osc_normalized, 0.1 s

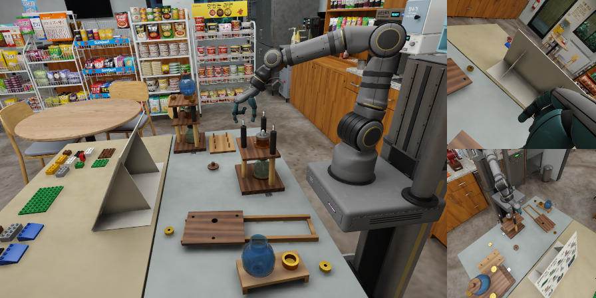R 401 -139 283, 0 8 -100, 100 -5 -1, 29, tips 13 11 105, 13 68 105, 5 37 62. Base. Camera 549 712 615, -7 -89 -46, -99 11 -5

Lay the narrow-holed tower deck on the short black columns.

[0.040, 0.054, -0.068, 0.010, -0.001, 0.111, 0.29, 0.000, 0.000, 0.000, 0.000, 0.000, 0.000, 0.000, 0.000, 0.000, 0.000, 0.000, 0.000]
